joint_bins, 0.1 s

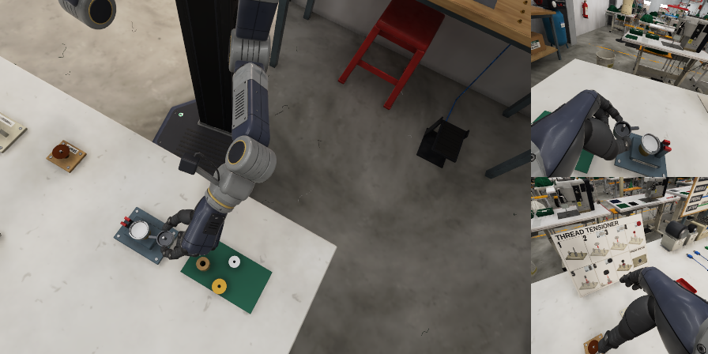R joints -4 8 21 143 1 -103 50, 395 -254 279, 44 40 -80, 59 -80 -7, 96, tips 15 -12 123, 21 106 124, 4 106 125, -13 107 122, -28 104 102. L joints -32 5 51 95 37 -59 8, 523 182 107, 25 -68 -69, -94 -35 1, 15, tips 15 -26 124, 15 -67 125, 7 -45 63, -10 -42 56, -22 -42 51. Torso joints 656. Base. Camera 571 343 724, -36 -3 -93, -33 94 9

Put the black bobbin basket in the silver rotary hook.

128 128 128 128 128 128 128 255 128 128 128 128 128 128 128 128 128 128 128 128 128 128 128 135 141 124 116 129 110 108 1 128 128 128 128 128 128 128 128 128 128 128 128 128 128 128 128 128 128 128
